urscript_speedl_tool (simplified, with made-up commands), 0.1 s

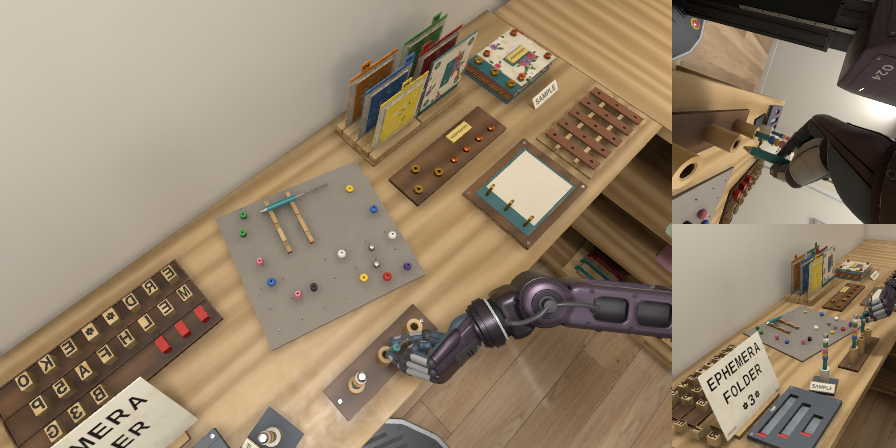R 101 619 103, -84 47 26, -30 0 -95, 0, tips 13 30 104, 13 49 105, 6 37 57, -8 35 51, -18 34 46. Camera 737, 3 90 43, 100 -3 0

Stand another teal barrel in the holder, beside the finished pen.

speedl(in_tool([0.016, -0.003, 0.019, -0.08, 0.10, 0.14]), a=5)
rq_move(255)
set_thumb([0.000, 0.000, 0.000])
set_index([0.000, 0.000, 0.000])
set_middle([0.000, 0.000, 0.000])
set_ring([0.000, 0.000, 0.000])
set_little([0.000, 0.000, 0.000])
